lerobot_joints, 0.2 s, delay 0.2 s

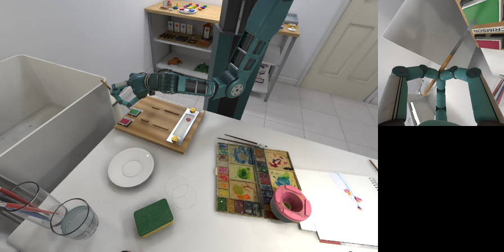R joints 74 9 100 -59 -66 -47, 113 -546 121, 4 -91 -41, 100 4 0, 2, tips 0 -15 135, 6 3 136, -6 3 137. Torso joints 613. Base. Camera 684 -330 539, -69 10 -72, 10 99 5
{"j1.pos": 74.2, "j2.pos": 8.7, "j3.pos": 100.0, "j4.pos": -59.1, "j5.pos": -66.4, "j6.pos": -47.4, "grip.pos": 2, "thumb_x.pos": 0.0, "thumb_y.pos": -15.0, "thumb_z.pos": 135.4, "index_x.pos": 5.8, "index_y.pos": 3.3, "index_z.pos": 136.3, "middle_x.pos": -5.9, "middle_y.pos": 3.4, "middle_z.pos": 136.5, "t1.pos": 613.3, "forward.pos": 0.0, "left.pos": 0.0, "turn_left.pos": 0.0}

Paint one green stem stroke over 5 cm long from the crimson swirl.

{"j1.pos": 72.6, "j2.pos": 6.8, "j3.pos": 102.4, "j4.pos": -59.7, "j5.pos": -67.9, "j6.pos": -47.1, "grip.pos": 0, "thumb_x.pos": 0.0, "thumb_y.pos": -1.7, "thumb_z.pos": 126.9, "index_x.pos": -9.8, "index_y.pos": -5.4, "index_z.pos": 121.2, "middle_x.pos": 9.0, "middle_y.pos": -5.5, "middle_z.pos": 121.5, "t1.pos": 613.3, "forward.pos": -0.2, "left.pos": 0.0, "turn_left.pos": 0.0}
